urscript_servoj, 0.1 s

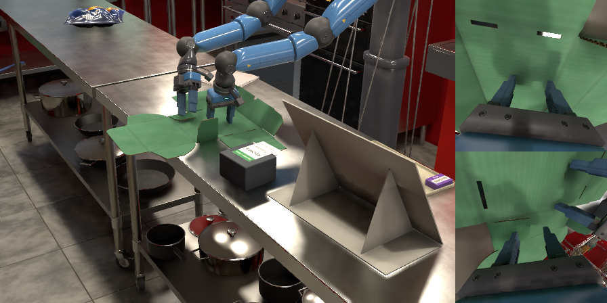R joints -3 41 43 33 -65 -17, 719 -66 1008, 30 52 -80, -26 85 45, 49. L joints -13 44 40 14 -82 -85, 646 26 988, -2 -25 -97, 99 -11 0, 61. Torso joints 845. Base. Camera 1586 1641 1801, -46 -77 -44, -86 52 0
servoj([-0.0599, 0.7119, 0.7434, 0.5810, -1.1386, -0.2881]) # right
rq_move(122) # right
servoj([-0.2294, 0.7657, 0.6969, 0.2510, -1.4349, -1.4794]) # left
rq_move(90) # left
set_torso([0.845])
set_base([0.000, 0.000, 0.0000])

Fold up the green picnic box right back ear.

servoj([-0.0560, 0.6891, 0.8477, 0.5259, -1.1979, -0.2388]) # right
servoj([-0.2287, 0.7720, 0.6455, 0.2569, -1.3938, -1.4949]) # left
rq_move(89) # left
set_torso([0.844])
set_base([0.000, 0.000, 0.0003])
